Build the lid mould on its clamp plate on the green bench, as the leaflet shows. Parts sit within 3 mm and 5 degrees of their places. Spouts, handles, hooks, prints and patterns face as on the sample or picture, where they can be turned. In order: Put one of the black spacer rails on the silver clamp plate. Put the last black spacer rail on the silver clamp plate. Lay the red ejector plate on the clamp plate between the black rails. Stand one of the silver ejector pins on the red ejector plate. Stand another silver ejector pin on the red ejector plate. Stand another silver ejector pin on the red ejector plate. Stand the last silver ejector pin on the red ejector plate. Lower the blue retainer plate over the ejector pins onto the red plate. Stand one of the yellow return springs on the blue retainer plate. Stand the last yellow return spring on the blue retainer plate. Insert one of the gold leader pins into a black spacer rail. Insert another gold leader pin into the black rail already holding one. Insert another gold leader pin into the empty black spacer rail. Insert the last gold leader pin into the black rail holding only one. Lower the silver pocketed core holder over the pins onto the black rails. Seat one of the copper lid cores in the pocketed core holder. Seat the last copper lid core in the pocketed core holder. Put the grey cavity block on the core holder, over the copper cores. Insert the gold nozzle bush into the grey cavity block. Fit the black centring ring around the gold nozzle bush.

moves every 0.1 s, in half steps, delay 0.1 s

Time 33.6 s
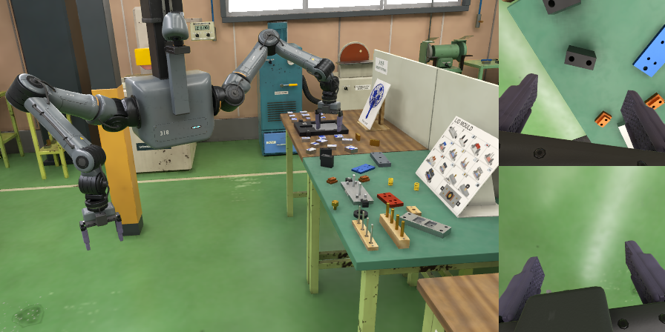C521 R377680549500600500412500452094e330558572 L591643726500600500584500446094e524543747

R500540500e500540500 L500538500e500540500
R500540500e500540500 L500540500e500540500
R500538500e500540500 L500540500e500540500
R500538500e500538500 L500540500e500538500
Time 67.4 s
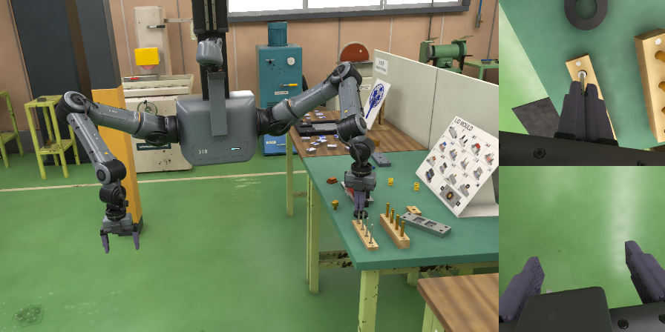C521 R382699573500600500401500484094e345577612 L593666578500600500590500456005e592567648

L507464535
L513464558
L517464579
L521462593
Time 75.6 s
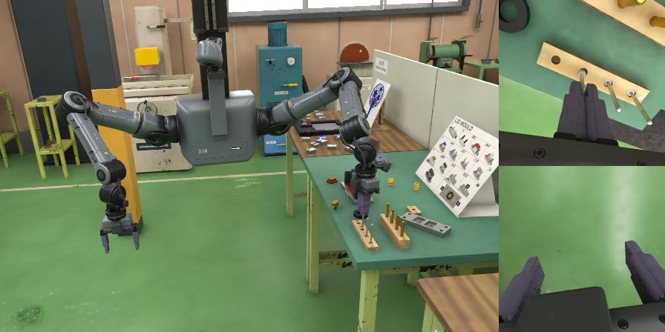C521 R382699573500600500401500484094e345577612 L594665568500600499532499405005e590570640

L507464551
L509466569
L510466584
L512470598e523494594
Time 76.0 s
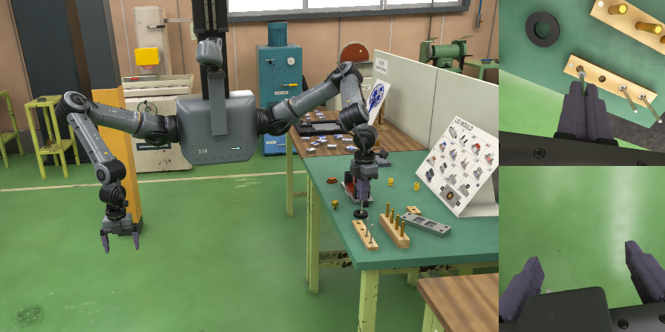C521 R382699573500600500401500484094e345577612 L596657583500600499532499405005e595567656

L512472605e507480602
L512474608e495476603
L513476607e485474604
L515480608e485486604
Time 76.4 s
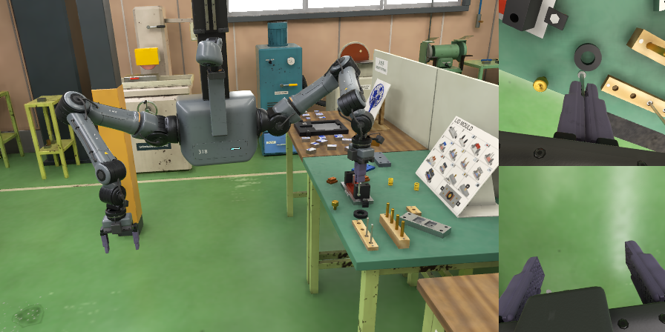C521 R382699573500600500401500484094e345577612 L599651609500600499532499405005e595563679

L514484611e495510606
L513496610e494522605
L513506607
L511518601
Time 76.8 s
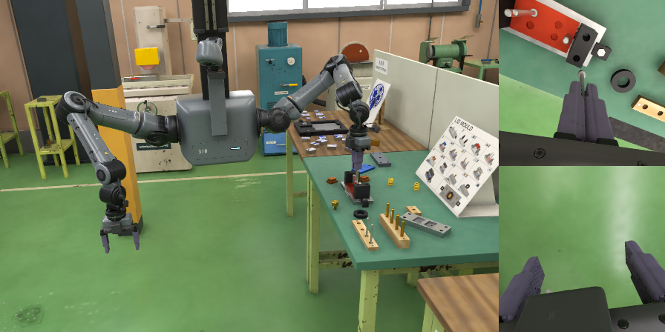C521 R382699573500600500401500484094e345577612 L601650629500600499532499405005e593566703

L511530591
L510540574
L508544558
L506542539
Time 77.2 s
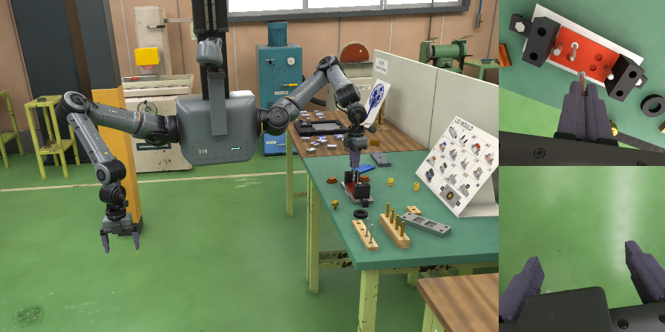C521 R382699573500600500401500484094e345577612 L603660647500600500532500405005e588569717

L503532523
L500516510
L501504502
L502500499
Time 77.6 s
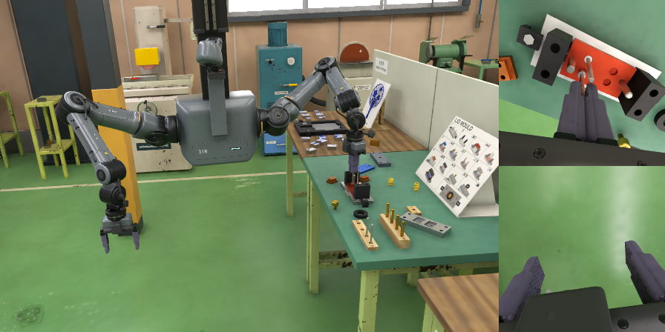C521 R382699573500600500401500484094e345577612 L604663649500600500532500405005e587570718

hold
L500500500
L500506500
L502510499
L502510499
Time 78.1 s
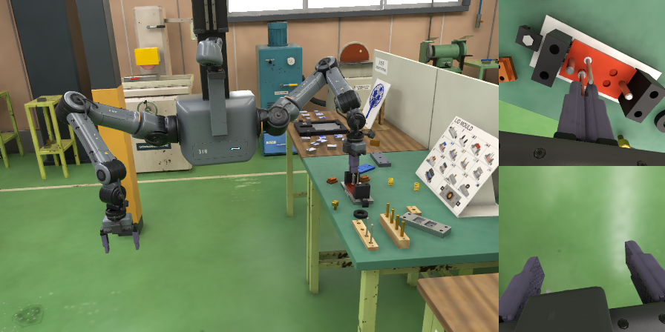C521 R382699573500600500401500484094e345577612 L604664649500600500532500405005e588570718

L500508500
L500506500
L500504500
hold
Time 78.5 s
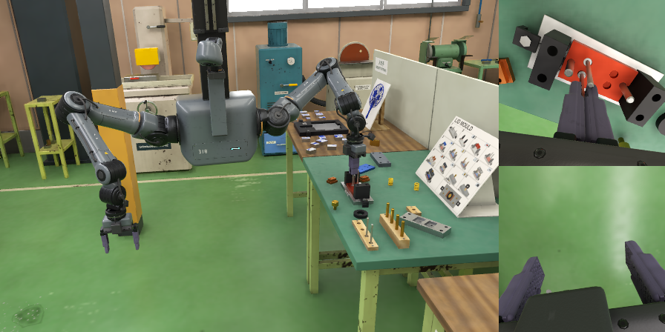C521 R382699573500600500401500484094e345577612 L604666649500600500532500405005e588571718

hold
L500502500
L500504500500500500511
L500504500
hold
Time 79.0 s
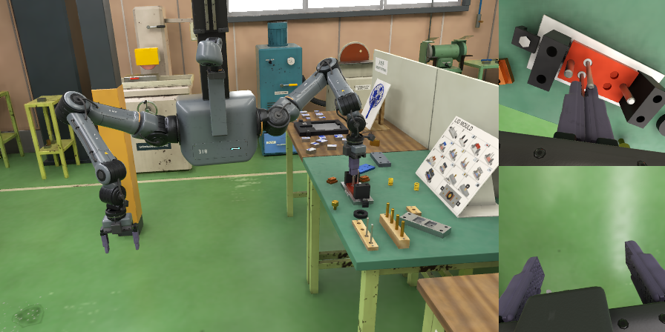C521 R382699573500600500401500484094e345577612 L604666649500600500532500405015e588571718

hold
L500498500
L500488500
L500478500
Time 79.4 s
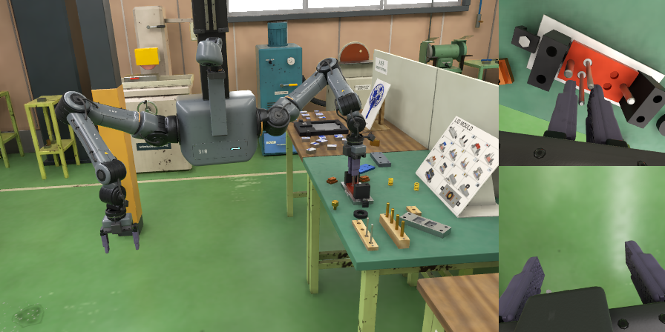C521 R382699573500600500401500484094e345577612 L604665649500600500532500405016e588571718

L500468497
L499466493
L497470474
L497476454
